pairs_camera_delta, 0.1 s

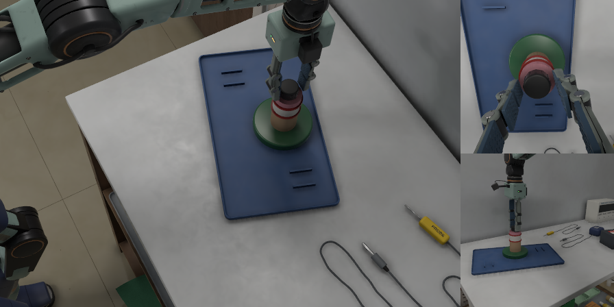R 109 -127 1216, -3 48 87, 92 -33 21, 47. Camera 1143, 3 -49 -87

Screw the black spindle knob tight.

rotation rx=+0.7 ry=-10.7 rz=-19.2
